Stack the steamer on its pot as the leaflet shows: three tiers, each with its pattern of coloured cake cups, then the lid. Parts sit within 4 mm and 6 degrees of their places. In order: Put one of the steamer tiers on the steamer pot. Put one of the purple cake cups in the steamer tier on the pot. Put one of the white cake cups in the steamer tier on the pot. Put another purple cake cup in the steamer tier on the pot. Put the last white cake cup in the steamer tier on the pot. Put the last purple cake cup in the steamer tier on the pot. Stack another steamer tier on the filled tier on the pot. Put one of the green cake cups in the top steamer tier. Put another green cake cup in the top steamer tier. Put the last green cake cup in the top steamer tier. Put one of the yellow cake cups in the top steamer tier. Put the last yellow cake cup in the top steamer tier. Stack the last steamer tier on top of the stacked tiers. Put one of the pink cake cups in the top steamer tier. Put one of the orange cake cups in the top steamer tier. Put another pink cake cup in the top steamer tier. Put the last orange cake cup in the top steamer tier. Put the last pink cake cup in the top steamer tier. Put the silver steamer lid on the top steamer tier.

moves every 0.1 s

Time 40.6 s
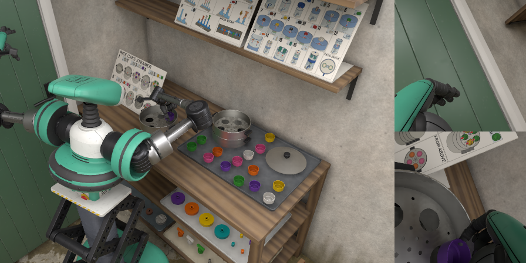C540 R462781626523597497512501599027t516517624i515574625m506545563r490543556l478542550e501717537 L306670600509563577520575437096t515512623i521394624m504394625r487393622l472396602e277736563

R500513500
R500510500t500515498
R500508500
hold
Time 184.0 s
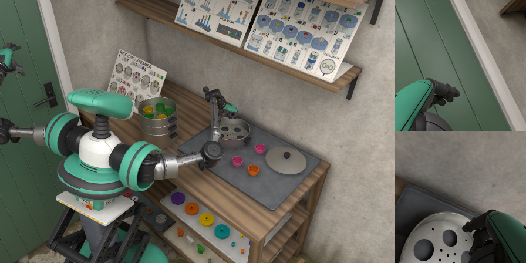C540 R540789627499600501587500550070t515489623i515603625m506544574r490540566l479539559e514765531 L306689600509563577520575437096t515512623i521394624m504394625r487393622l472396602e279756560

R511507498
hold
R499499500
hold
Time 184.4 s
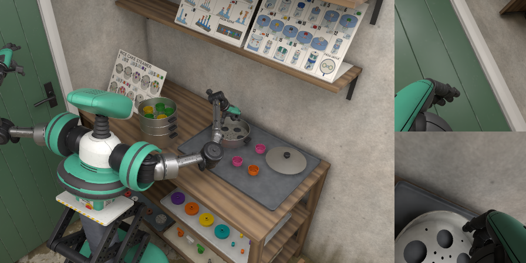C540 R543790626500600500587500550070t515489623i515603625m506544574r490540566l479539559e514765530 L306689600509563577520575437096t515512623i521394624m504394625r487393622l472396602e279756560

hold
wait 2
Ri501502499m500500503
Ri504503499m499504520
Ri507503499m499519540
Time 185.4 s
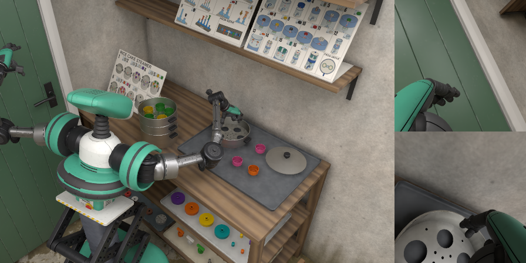C540 R543791626500600500587500550096t515488623i523606624m506599626r490540566l479539559e514765530 L306689600509563577520575437096t515512623i521394624m504394625r487393622l472396602e279756560

hold
hold
Rm500502500
Rt500507502i500498501m500498500
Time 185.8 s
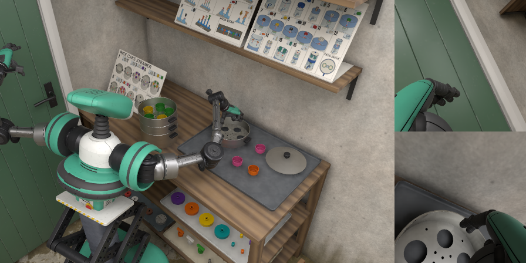C540 R543791626500600500587500550096t515488623i523606624m506606625r490540566l479539559e514765530 L306689600509563577520575437096t515512623i521394624m504394625r487393622l472396602e279756560

R499504502499501500500t500508501i500495501m500495500
R498510504t500507501m500495500
R498519503i500494500m500495500e499504501
R499527501t500503500i500498500m500498500e500507496
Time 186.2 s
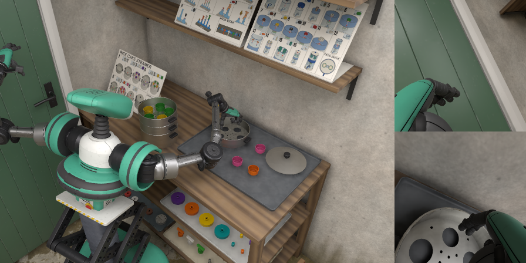C540 R542796627500600499587500549088t515496624i523598625m506600625r490540566l479539559e513766531 L306689600509563577520575437096t515512623i521394624m504394625r487393622l472396602e279756560

R500529499t500509501i500495501m500496500r500500498l500500499
R500527499t500499500i500499500m500498500r499500500l500500501
R500522499l500500501
R500517500r500500501
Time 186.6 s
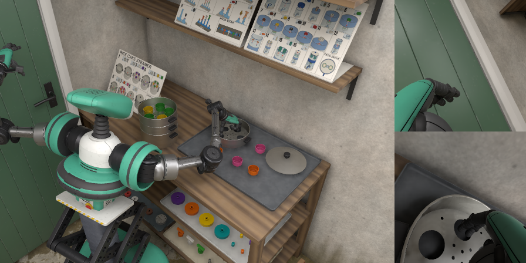C540 R542807627500600500587500549085t515497625i523597625m506597625r490540566l479539560e513770530 L306689600509563577520575437096t515512623i521394624m504394625r487393622l472396602e279756560

R500512500
R499510500
hold
R500503500
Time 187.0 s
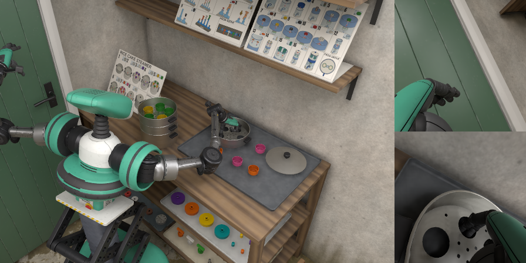C540 R542810627500600500587500549086t515496625i523597625m506597625r490540566l479539560e513772529 L306689599509563577520575437096t515512623i521394624m504394625r487393622l472396602e279756560

hold
R500502500t500502500i500497500m500497501
Rt500504500i500495500m500494501
Rt500504500i500495500
Rt500504500i500495500
Rt500504500i500495500
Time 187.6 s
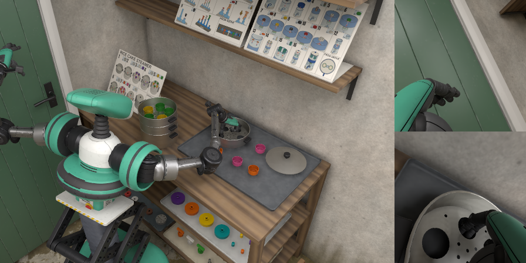C540 R542810627501600500587499549078t515501625i523591625m506595625r490540566l479539560e513772529 L306689600509563577520575437096t515512623i521394624m504394625r487393622l472396602e279756560

Rt500504500i501495500m501495500
Rt500504500i501495500
Rt500504500i500495500m500495500
Rt500504500i500494500m500495500
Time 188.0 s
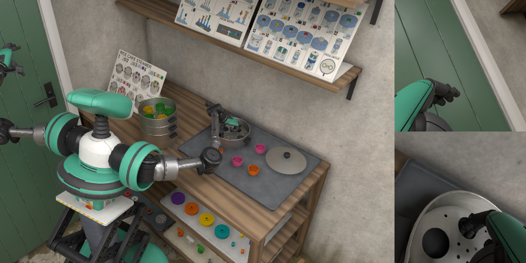C540 R542810627501600500587499549069t515505625i524587625m507592625r490540566l479539560e513772529 L306689600509563577520575437096t515512623i521394624m504394625r487393622l472396602e279756560

Rt500504500i500499500m500495500
Rt500499500m500495500
Rm500495500
Rm500495500
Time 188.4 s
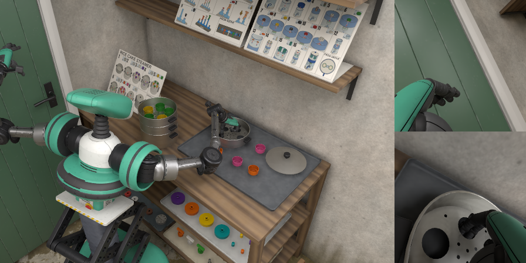C540 R542810627501600500587499549067t515505625i524587625m506586625r490540566l479539560e513772529 L306689600509563577520575437096t515512623i521394624m504394625r487393622l472396602e279756560

Rt500501500m500500501
Rt500512500i499494500m500495500r500500498l500500499
Rt501524498i499488500m500490499r500500497l500500497
Rt502533495i499483499m499484497r500500497l501500497
Rt502530495i499483499r500500497
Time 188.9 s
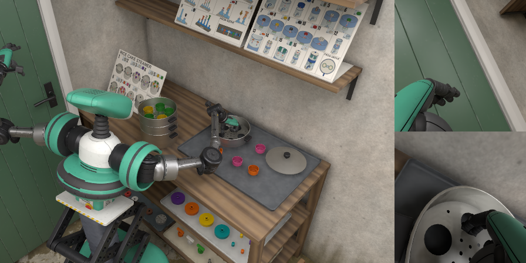C540 R542810627500600500587500549053t515514624i523584625m506579624r490540563l479539557e513772529 L306689600509563577520575437096t515512623i521394624m504394625r487393622l472396602e279756560

Rt502529494i499477497m499485497r500500497l501501498
Rt502529494i499476497r500500497l501500498
Ri499478497r500500497l500500498
Rt502530493r500500497l500500498
hold
R499501499i500481498r500501498l500501498
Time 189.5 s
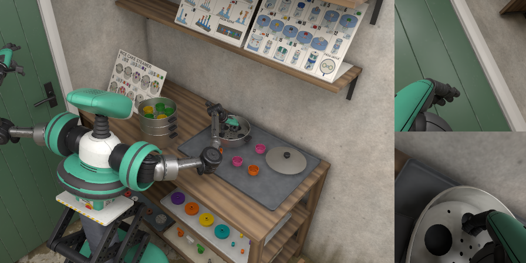C540 R542810628500600500587500549050t515514624i523581624m507576624r490540559l479540553e513772530 L306689600509563577520575437096t515512623i521394624m504394625r487393622l472396602e279756560

R500491499
R500478500
R499469501500494500500m499490498r500501499l500501499
R497468500500487501500
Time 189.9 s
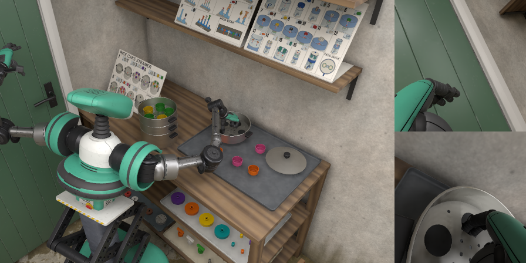C540 R542802627500600500584500554051t515513624i523581625m507576624r490541557l478541552e513770530 L306689600509563577520575437096t515512623i521394624m504394625r487393622l472396602e279756560

R496471499499483501500
R493474499499481500500t502532493r499501499l500500499
R491476499500481500500e506490492
R489476499500481501500
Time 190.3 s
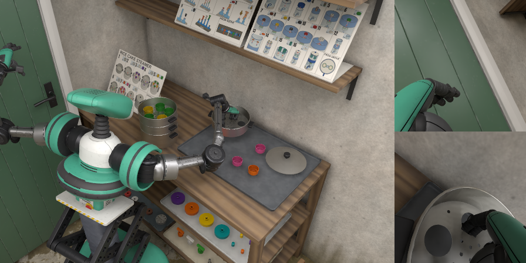C540 R539791627500600499567501574051t514513624i523581625m507576624r490542556l478542551e515766527 L306689600509563577520575437096t515512623i521394624m504394625r487393622l472396602e279756560

R488476499499480501500
R487476499499480501500
R486478498499481501500
R485478498500481501500
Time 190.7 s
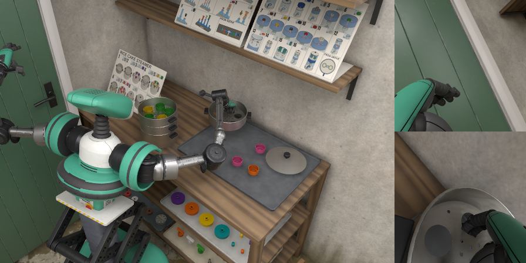C540 R533782626500600498543502590051t514513624i523581625m507576624r490542556l478542551e516763525 L306689600509563577520575437096t515512623i521394624m504394625r487393622l472396602e279756560

R485479498500481500500
R484479498499481500500
R483480499499480500500
R482480499500480501500
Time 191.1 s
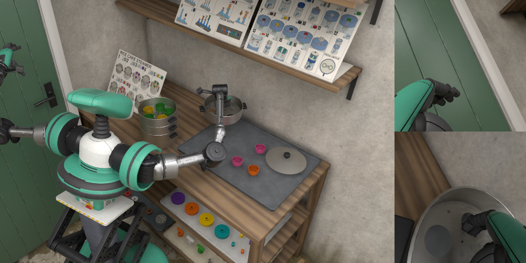C540 R526773626501600497516502599051t514513624i523581625m507576624r490542556l478542551e516761526 L306689600509563577520575437096t515512623i521394624m504394625r487393622l472396602e279756560

R482482499500481501500
R482482499499481500500t504532493r500501500
R481482498499481500500
R480482498500481500500
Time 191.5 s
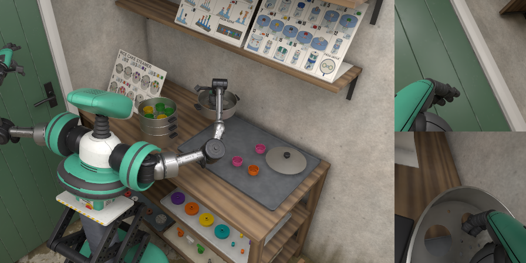C540 R518766625502600497488503599051t515513624i523581625m507576624r490543556l478542551e515758529 L306689600509563577520575437096t515512623i521394624m504394625r487393622l472396602e279756560

R480484498500481500500e497492507
R479484499500481500500e496491509
R478485499499480500500e494492511
R478486499499480500500e493493513
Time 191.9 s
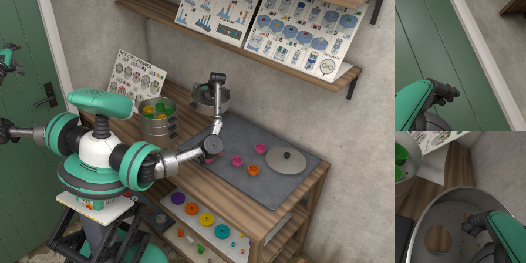C540 R509760625504600497460504592051t515513624i523581625m507576624r490543556l478541551e514755533 L306689600509563577520575437096t515512623i521394624m504394625r487393622l472396602e279756560

R477487499500481500500e493494512
R477488499500481501500e493494511
R477488499500481500500
R476490499500481500500
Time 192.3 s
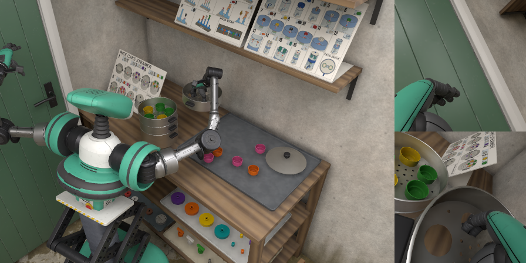C540 R500756624505600499436504577051t515513624i523581625m507576624r490543556l478541551e511753538 L306689600509563577520575437096t515512623i521394624m504394625r487393622l472396602e279756560

R476491499500481500500
R476492499500480500500
R475493499500480500500
R475494499500481500500
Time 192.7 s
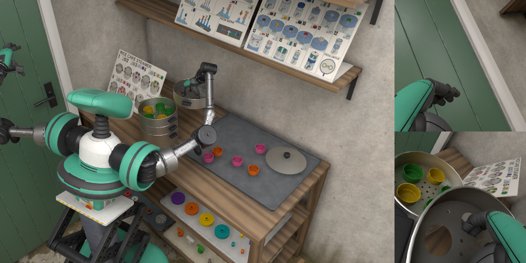C540 R491753624505600500419504558051t515513624i523581625m507576624r490543556l478541551e507751544 L306689600509563577520575437096t515512623i521394624m504394625r487393622l472396602e279756560

R475496499500481500500
R474497499500481500500
R474498499500481500500e489494512
R474498499500481500500m498491499e491490509
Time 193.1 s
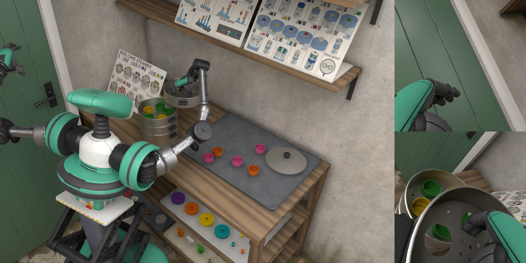C540 R479752624506600502405505530051t515513624i523581625m507576624r490543556l478541551e502749549 L306689600509563577520575437096t515512623i521394624m504394625r487393622l472396602e279756560

R475500499500481500500e491490508
R475501499500481500500e490491508
R475502499501480500500e490491508
R475503499501481500500e490491507
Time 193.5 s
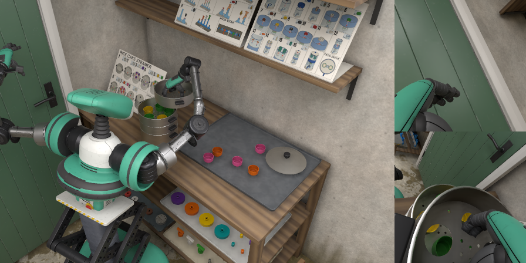C540 R468754624506600504400506502051t515513624i523581625m506577625r490543556l478541551e498745553 L306689600509563577520575437096t515512623i521394624m504394625r487393622l472396602e279756560

R476505499500481500500e487494510
R476505498500481500500e487495509
R475506498500480500500e487492508
R476505498501480500500e488490506
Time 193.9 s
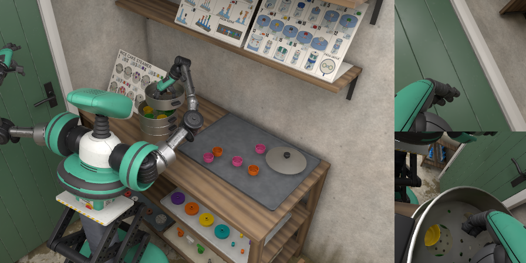C540 R458756623505600506404507474051t515513624i523581625m506577625r490543556l478541551e493742557 L306689600509563577520575437096t515512623i521394624m504394625r487393622l472396602e279756560

R477506498501481501500e488489507
R478507497501482501500e490489504
R485504498500488500500e491493504
Re495497502
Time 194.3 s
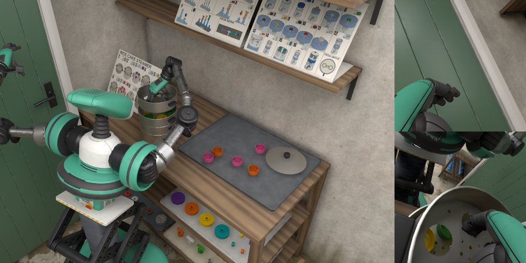C540 R450759623504600507411507454051t515513624i523581625m506577625r490543556l478541551e488738559 L306689600509563577520575437096t515512623i521394624m504394625r487393622l472396602e279756560

hold
hold
R500500499
hold
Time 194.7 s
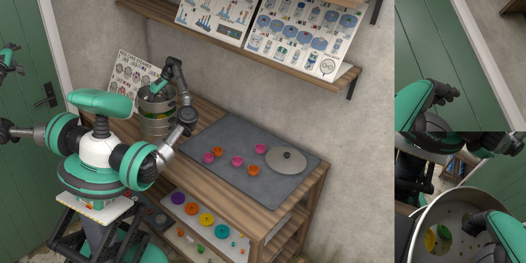C540 R450759622504600507411507454051t515513624i523581625m506577625r490543556l478541551e488738559 L306689600509563577520575437096t515512623i521394624m504394625r487393622l472396602e279756560

R499499497502500501500
R499500490504500501500e517497487
R499502487504500501500e519496486
R499505491e512499491
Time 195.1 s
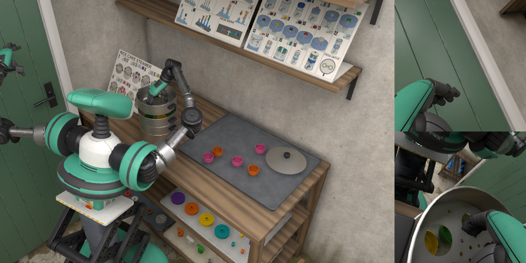C540 R450760619503599511411508454051t515513624i523581625m506576625r490543556l478541551e493738555 L306689600509563577520575437096t515512623i521394624m504394625r487393622l472396602e279756560

R499508497
R499511501
R500512501
R500510499
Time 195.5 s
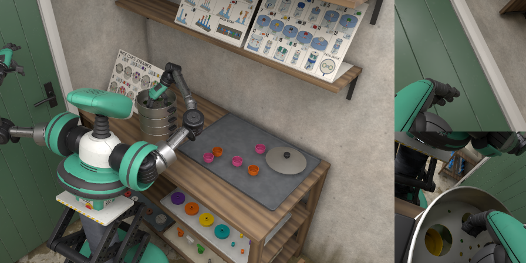C540 R449765619503599511411507454051t515513624i523581625m506576625r490543556l478541551e495740554 L306689600509563577520575437096t515512623i521394624m504394625r487393622l472396602e279756560

R501507499
R500505500
R500503500
hold
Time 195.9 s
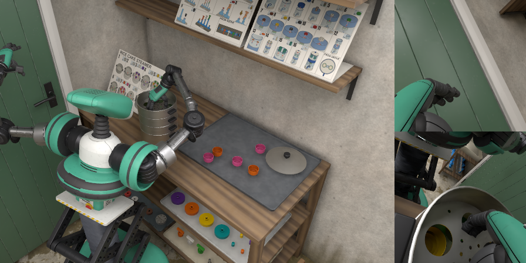C540 R450767619503599511411508454051t515513624i523581625m506577625r490543556l478541551e496741554 L306689600509563577520575437096t515512623i521394624m504394625r487393622l472396602e279756560

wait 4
R500500499
hold
hold
Rt501526495i500486499m499492499
Rt500510499i500494500m500497500
Rt500499500i500500501m500501500
Rt500499500i500501500
Rt500499500i500501500m500502500
R500500500t500499500i500501500m500502500
Rt501496500i500504500m499506500r500500501l500500501
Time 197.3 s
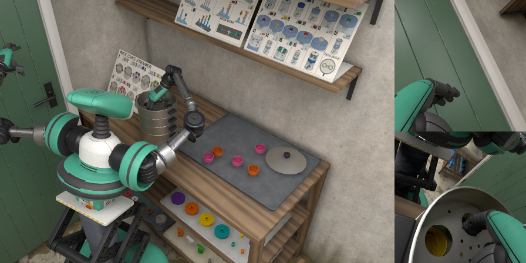C540 R450767619503599511411507454058t515509624i523584625m507580625r490543556l478541551e496742554 L306689600509563577520575437096t515512623i521394624m504394625r487393622l472396602e279756560

Rt501491500i500510500m499513500r500499502l500499504
Rt500488500i500515500m499517500r500498506l500499503
Ri500510500m500512500r500499504l501498505
Ri500503500l501500503
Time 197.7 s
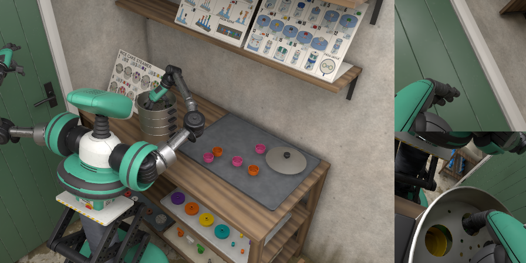C540 R450767619502599511411507454086t515497624i523598625m506597625r490541561l478540556e496742554 L306689600509563577520575437096t515512623i521394624m504394625r487393622l472396602e279756560

Rr500498503l500501503
Rr500498503l500500502
Rr500499503
hold
Rr500501501l501500501
Rr500501501
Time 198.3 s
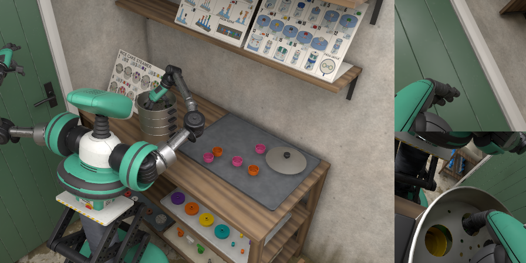C540 R450767619502599511411507454086t515496624i523597625m506597625r490540565l479540559e496742554 L306689600509563577520575437096t515512623i521394624m504394625r487393622l472396602e279756560

Rl501499501
R499498499
R497495498
R497489498
R499481499
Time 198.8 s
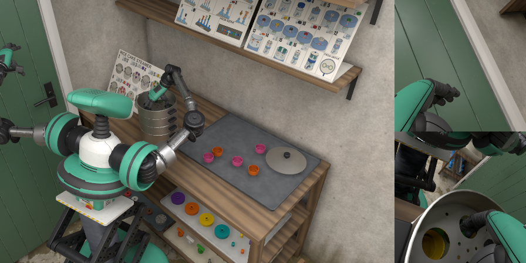C540 R449765618502599511411507454086t515496624i523597625m506597625r490540566l479539560e496741554 L306689600509563577520575437096t515512623i521394624m504394625r487393622l472396602e279756560

R500472500
R500466500e490479502
R500466500e489480502
R500470500e489483502
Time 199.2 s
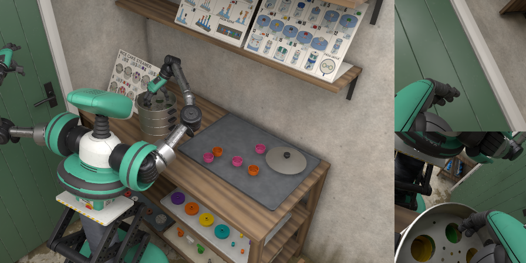C540 R449752618502599511411507454086t515496624i523597625m506597625r490540566l479539560e492734555 L306689600509563577520575437096t515512623i521394624m504394625r487393622l472396602e279756560

R500482500e493491501
Re497497501
R500500500
hold
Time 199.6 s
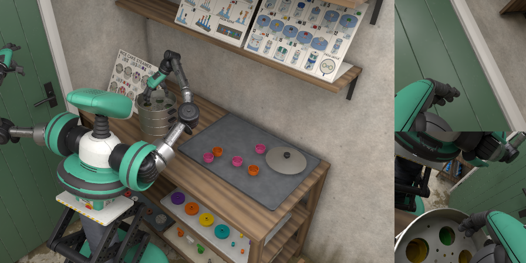C540 R449748618503599511411507454086t515496624i523597625m506597625r490540566l479539560e490732556 L306689600509563577520575437096t515512623i521394624m504394625r487393622l472396602e279756560

hold
Ri499501500m500495500
Rt500497500i497504500m499479494
Rt500494499i494506499m499456476
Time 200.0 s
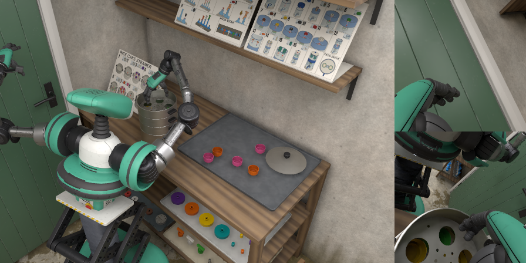C540 R449748618503599511411508454082t515494624i521601625m505581621r490540566l479539560e490731556 L306689600509563577520575437096t515512623i521394624m504394625r487393622l472396602e279756560

Rt500493499i493506499m500456461
Rt500495499m501473459
Rm501491479
Rm501497493
